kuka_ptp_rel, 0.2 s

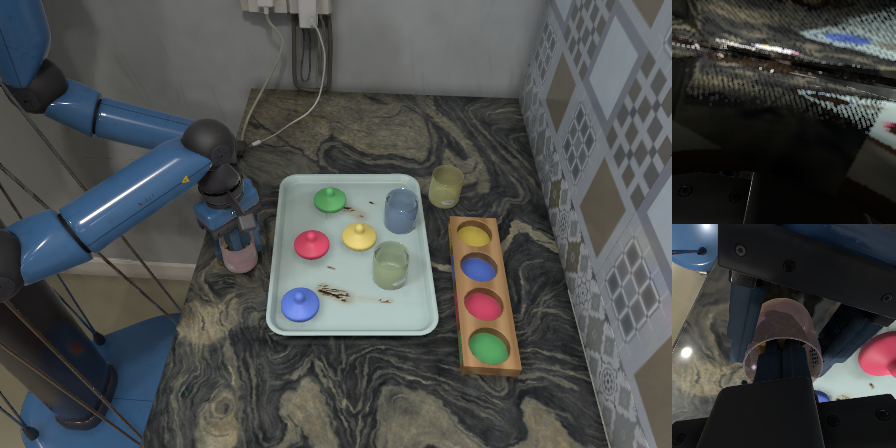R joints -44 4 95 -6 -99 -95, 373 37 40, 8 -7 -99, 67 74 0, 5. L joints 7 -16 85 81 -73 72, 368 40 42, 33 -91 -24, 94 34 0, 58. Torso joints 799. Base. Camera 588 -517 752, -6 66 -75, 100 8 -1

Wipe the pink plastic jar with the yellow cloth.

R: PTP_REL {A1 0.30, A2 0.37, A3 2.87, A4 0.37, A5 -3.57, A6 1.06}
R: GRIP(1.5)
L: GRIP(48.1)
